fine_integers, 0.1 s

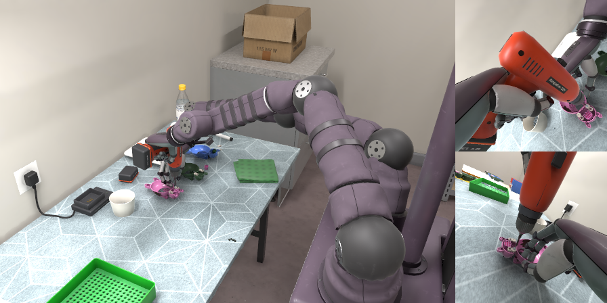R 735 -208 710, -6 40 -91, 43 84 34, 0, tips 15 35 139, 24 50 141, 6 49 140, -9 36 58, -23 35 52. L 721 -114 836, 25 11 -96, -93 30 -21, 0, tips 54 -50 127, 18 -22 86, 6 -25 71, -8 -23 66, -19 -21 73. Camera 85 770 1505, 35 -79 -50, -91 -42 2
73520,-20801,71031,-6304,-28665,-5806,0,1544,3504,13893,2411,5008,14054,614,4939,14046,-893,3615,5768,-2339,3527,5221,72092,-11428,83582,-17122,23092,-921,0,5370,-5011,12659,1818,-2198,8602,569,-2543,7145,-768,-2270,6598,-1883,-2112,7265

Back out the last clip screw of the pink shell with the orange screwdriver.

73460,-20847,70607,-6313,-28684,-5701,0,1622,5811,12993,2205,4312,13732,509,3429,13147,-891,3619,5761,-2343,3532,5223,72061,-11466,83794,-17158,23133,-955,0,6926,-5368,11896,1803,-2115,8442,493,-3033,6913,-877,-2666,6440,-1861,-2091,6506
